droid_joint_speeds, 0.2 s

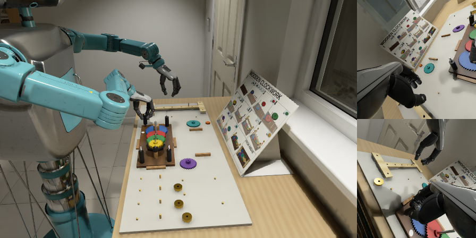R joints 68 -4 -92 98 24 -88 81, 385 137 76, 3 1 -100, 94 35 3, 7, tips 14 34 124, 25 55 125, 6 58 125. L joints 71 65 -74 109 65 -53 24, 504 272 134, 0 0 -100, -91 42 0, 26, tips 15 -26 124, 24 -67 126, 6 -68 125. Torso joints 361. Base. Camera 480 -863 564, 5 89 -45, 100 -6 -1

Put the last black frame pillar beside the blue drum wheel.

[-0.04, 0.00, -0.03, -0.03, -0.04, 0.04, 0.01, 1.00, 0.000, 0.000, 0.000, 0.000, 0.000, 0.000, 0.000, 0.000, 0.000, 0.00, 0.00, 0.00, 0.00, 0.00, 0.00, 0.00, 0.72, 0.000, 0.000, 0.000, 0.000, 0.000, 0.000, 0.000, 0.000, 0.000, 0.000, 0.000, 0.000, 0.00]
